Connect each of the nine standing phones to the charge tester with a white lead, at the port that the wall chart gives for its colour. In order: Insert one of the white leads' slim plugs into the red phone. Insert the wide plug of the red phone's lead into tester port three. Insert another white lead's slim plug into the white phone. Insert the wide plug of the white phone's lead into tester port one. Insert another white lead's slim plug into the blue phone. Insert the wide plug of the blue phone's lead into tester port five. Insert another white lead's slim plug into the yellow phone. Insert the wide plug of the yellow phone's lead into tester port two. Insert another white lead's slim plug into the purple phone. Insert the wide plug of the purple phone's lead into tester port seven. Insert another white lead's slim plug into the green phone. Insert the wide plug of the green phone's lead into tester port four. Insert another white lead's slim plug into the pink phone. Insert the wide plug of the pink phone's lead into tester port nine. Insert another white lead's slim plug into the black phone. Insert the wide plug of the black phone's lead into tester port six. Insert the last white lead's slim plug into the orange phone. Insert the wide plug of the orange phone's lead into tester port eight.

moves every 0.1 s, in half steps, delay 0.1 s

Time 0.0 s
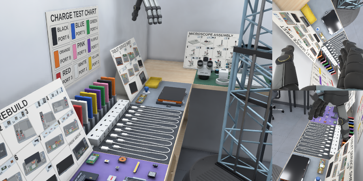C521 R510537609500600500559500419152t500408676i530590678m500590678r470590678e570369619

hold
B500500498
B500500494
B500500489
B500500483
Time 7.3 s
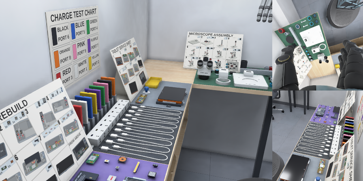C521 R689537647500600500439500421152t500408676i530590678m500590678r470590678e718369591

B500500578
B500500577
B500500575
B500500572
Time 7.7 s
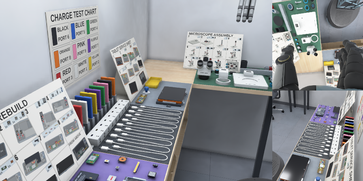C521 R655537645500600500459500409152t500408676i530590678m500590678r470590678e696369597

B500500569
B500500564
B500500558
B500500551
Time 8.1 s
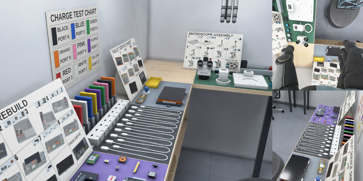C521 R626537637500600500478500402152t500408676i530590678m500590678r470590678e676369599

B500500544
R503500500 B500500537
B500500528
B500500519
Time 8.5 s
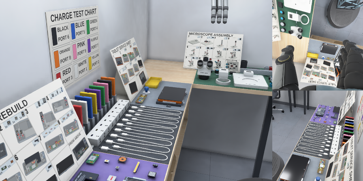C521 R610537629500600500491500400152t500408676i530590678m500590678r470590678e663369597

B500500510
R503498501
hold
hold
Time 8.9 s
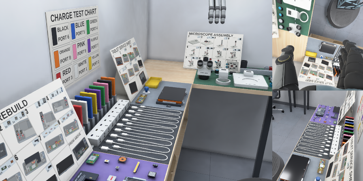C521 R607537627500600500493500400152t500408676i530590678m500590678r470590678e659369596

hold
hold
Ri500502499r500502499
Ri500511495r500511495
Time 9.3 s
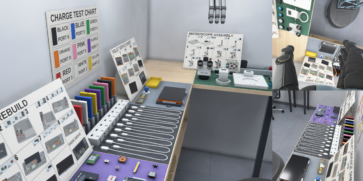C521 R607537627500600500493500400152t500408676i530590678m500590678r470590678e660369596

Ri500517491r500517491
Ri500523487r500523487
Ri500521487r500521487
Ri500519487r500519487
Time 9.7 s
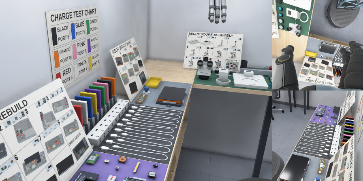C521 R607537627500600500493500400152t500407676i530610668m500590678r470610668e660369596

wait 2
Ri500502498r500502498
Rt500504500m500497500
Rt500507500m500493500
Rt500510500m500490500
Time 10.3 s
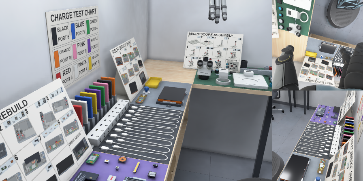C521 R607537627500600500493500400152t500408676i530623659m500590678r470623659e660369596

Rt500510500m500490500
Rt500510499m500490499
Rt500508499m500490499
Rt500507500m500489500
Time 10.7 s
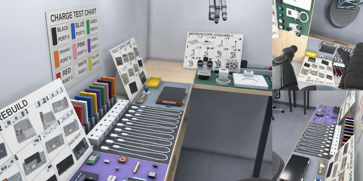C521 R607537627500600500493500400133t500420676i530622659m500577679r470622659e660369596

Rt500506500m500489500
Rt500507500m500489500
Rt500507500m500489500
Rt500508500m500489500
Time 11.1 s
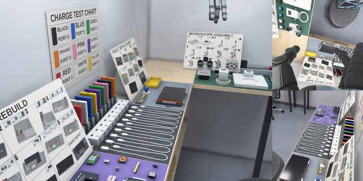C521 R607537627500600500493500400112t500428676i530622659m500563678r470622659e660369596

Rt500508499m500488500
Rt500509500m500488498
Rt500509500m500488493
Rt500509500m500488488
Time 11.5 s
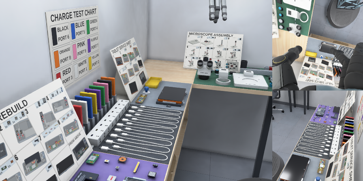C521 R607537627500600500493500400090t500437676i530622659m500550678r470622659e660369596

Rt500509500m500489485
Rt500509500m500490489
Rt500509497m500490493
Rt500511492m500490498
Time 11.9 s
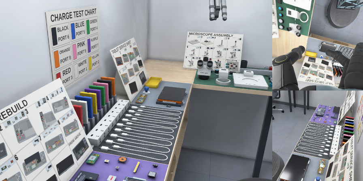C521 R607537627500600500493500400065t500446676i530622659m500534662r470622659e660369596

Rt500511487m500494499
Rt500511484m500495500
Rt500510488m500497500
Rt500509493
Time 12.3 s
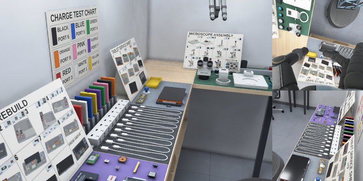C521 R607537627500600500493500400042t500460664i530622659m500525660r470622659e660369596

Rt500507498
Rt500506501
Rt500506501
Rt500503500m500499499
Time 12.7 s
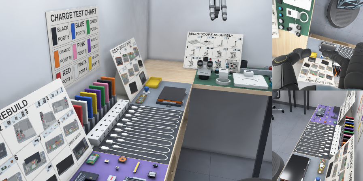C521 R607537627500600500493500400030t500470657i530622659m500523660r470622659e660369596

Rt500504499i500500499m500494498r500500499
Rt500502500i500502498m500500501r500502498
Rt500501500m500498500
Rt500501501i500503497m500503501r500503497
